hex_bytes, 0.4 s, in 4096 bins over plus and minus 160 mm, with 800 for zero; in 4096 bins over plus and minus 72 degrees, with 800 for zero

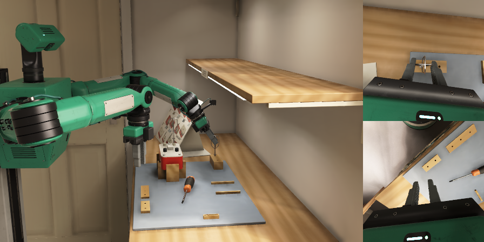R -135 393 1219, 0 100 1, 41 -1 91, 21. L 143 460 1723, 57 82 -2, -3 -1 -100, 35. Base. Camera 577, 0 21 98, 100 1 0

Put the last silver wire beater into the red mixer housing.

800800800800800800CEF8AF807710800800800C59800800800
